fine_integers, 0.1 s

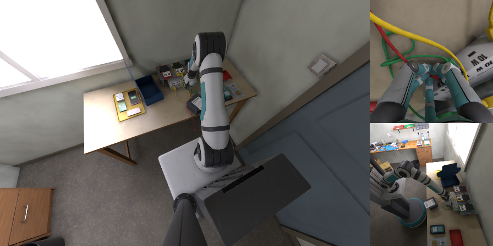R 679 -221 879, 30 -8 -95, 91 -27 31, 15, tips 0 -12 145, 6 -3 142, 13 8 146, -15 11 146, -11 -3 144. Base. Camera 2 157 1666, 41 -21 -89, -44 -90 0
67862,-22073,87889,23064,17297,2779,1458,0,-1233,14482,574,-251,14158,1308,791,14574,-1471,1081,14645,-1145,-281,14422,0,0,0

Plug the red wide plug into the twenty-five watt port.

67172,-22015,87672,23187,17377,2662,26,0,-663,14141,146,-42,13939,59,27,13842,-71,96,13769,-96,-21,13841,-7,-1,-1
